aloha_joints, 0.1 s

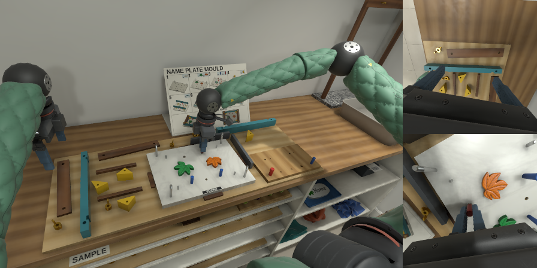R joints 112 0 -109 94 -68 70 5, 647 276 62, 0 1 -100, -99 14 0, 14. L joints 140 88 -123 97 93 -106 -90, 608 751 184, 0 0 -100, 99 -15 0, 110. Torso joints 484. Camera 26 570 647, 73 -33 -60, -35 -93 9
[2.436, 1.532, -2.146, 1.688, 1.629, -1.843, -1.571, 1.00, 1.955, -0.001, -1.897, 1.639, -1.193, 1.227, 0.087, 0.12, 0.484]

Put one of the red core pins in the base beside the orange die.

[2.436, 1.532, -2.146, 1.688, 1.630, -1.843, -1.571, 1.00, 1.951, -0.002, -1.901, 1.640, -1.198, 1.222, 0.089, 0.00, 0.484]
